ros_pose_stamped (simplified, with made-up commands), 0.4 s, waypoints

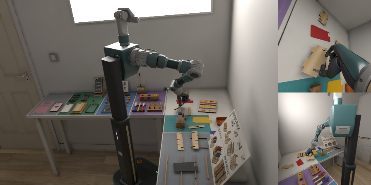R 389 -226 55, -10 -21 -97, 98 16 -14, 19, tips 17 23 107, 17 69 108, 7 45 63, -10 43 56, -22 42 51. Base. Camera -1025 -1275 1115, 60 66 -46, 70 -71 -11
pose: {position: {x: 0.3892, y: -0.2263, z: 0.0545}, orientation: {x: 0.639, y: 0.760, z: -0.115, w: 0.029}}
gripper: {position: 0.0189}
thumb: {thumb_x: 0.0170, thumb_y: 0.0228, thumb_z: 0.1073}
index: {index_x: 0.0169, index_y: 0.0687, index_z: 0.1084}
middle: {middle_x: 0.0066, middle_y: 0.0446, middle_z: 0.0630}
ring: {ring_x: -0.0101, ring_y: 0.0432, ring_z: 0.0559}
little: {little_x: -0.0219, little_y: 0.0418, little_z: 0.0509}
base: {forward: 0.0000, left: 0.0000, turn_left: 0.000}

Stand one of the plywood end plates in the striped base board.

pose: {position: {x: 0.4179, y: -0.2955, z: 0.0709}, orientation: {x: 0.787, y: 0.573, z: -0.222, w: 0.051}}
gripper: {position: 0.0035}
thumb: {thumb_x: 0.0181, thumb_y: 0.0448, thumb_z: 0.0973}
index: {index_x: 0.0208, index_y: 0.0482, index_z: 0.0969}
middle: {middle_x: 0.0066, middle_y: 0.0446, middle_z: 0.0631}
ring: {ring_x: -0.0102, ring_y: 0.0435, ring_z: 0.0557}
little: {little_x: -0.0213, little_y: 0.0410, little_z: 0.0512}
base: {forward: 0.0000, left: 0.0001, turn_left: 0.000}
